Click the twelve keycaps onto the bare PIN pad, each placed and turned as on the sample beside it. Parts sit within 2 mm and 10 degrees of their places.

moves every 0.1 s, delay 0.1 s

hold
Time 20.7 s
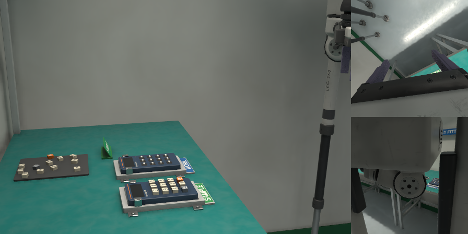C516 R615557536500600499484499401110e698513569

Re500506497
Re499513493
hold
hold
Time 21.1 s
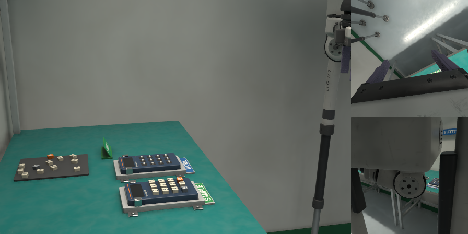C516 R615557536500600499484499401110e698516568

hold
hold
B502502500
B506505499
B511509498
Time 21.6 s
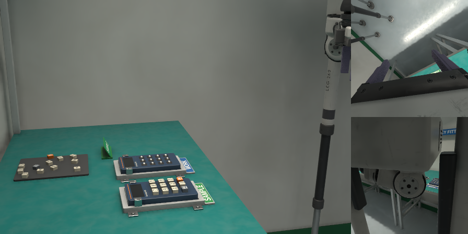C516 R615556536500600499484499401110e697517567

B517513497
B522518497
B527522496
B531526495
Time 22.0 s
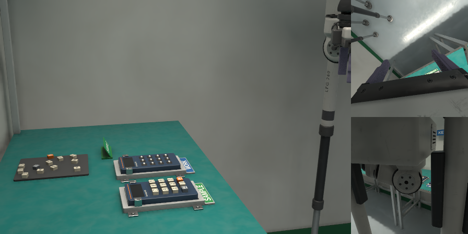C516 R610557528500600499483499401110e693516560

B536529494
B540532494
B543535493
B546538493
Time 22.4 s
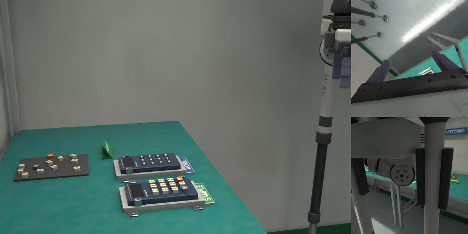C516 R599557511500600499482499402110e684516543

B549540492
B552542492
B554543491
B555545491
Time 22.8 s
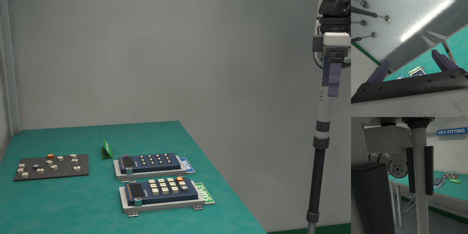C516 R585557489500600499479499402110e671516520

B556545491
B556546491
B556545491
B555545491
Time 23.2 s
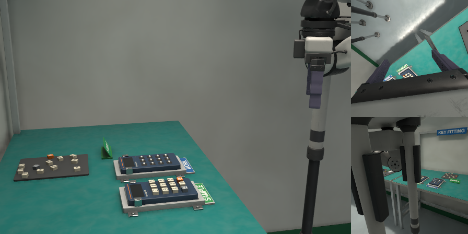C516 R568557465500600499477499403110e655516493

B554544492
B552543492
B550541492
B548539492
